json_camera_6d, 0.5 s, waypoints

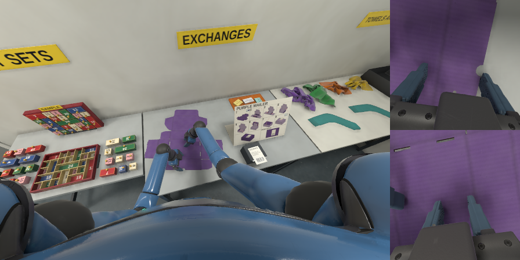R -67 92 962, -42 50 75, -1 -84 55, 44. L -95 219 881, 34 49 80, 1 85 -53, 94. Base. Camera 873, 0 -55 -83
{"right": {"position": [-0.067, 0.092, 0.962], "rotation": [-0.905, -0.224, -0.361, -0.011, -0.836, 0.548], "gripper": 0.044}, "left": {"position": [-0.095, 0.219, 0.881], "rotation": [0.941, -0.183, -0.286, 0.006, 0.851, -0.526], "gripper": 0.094}, "base": [0.000, 0.000, 0.000]}

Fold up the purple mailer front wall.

{"right": {"position": [-0.067, 0.103, 0.971], "rotation": [-0.908, -0.224, -0.354, -0.010, -0.833, 0.554], "gripper": 0.045}, "left": {"position": [-0.094, 0.186, 0.863], "rotation": [0.939, -0.181, -0.291, 0.008, 0.861, -0.509], "gripper": 0.094}, "base": [0.000, 0.000, 0.000]}
